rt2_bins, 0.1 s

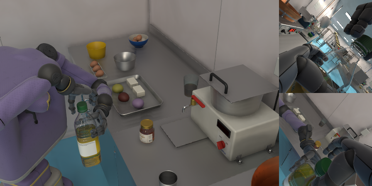R 460 -37 346, 0 1 -100, 45 89 1, 62, tips 17 1 105, 26 79 106, 7 79 106. L 466 -42 248, -32 -95 0, -95 32 0, 77, tips 16 12 103, 26 -81 108, 7 -81 108. Camera 1016 -771 978, -35 76 -55, 92 39 -4

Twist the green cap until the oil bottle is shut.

0 128 128 128 128 128 128 63 128 128 128 128 128 128 128 128 128 128 128 128 128 128 128 61 128 128 128 128 128 128 128 128 128
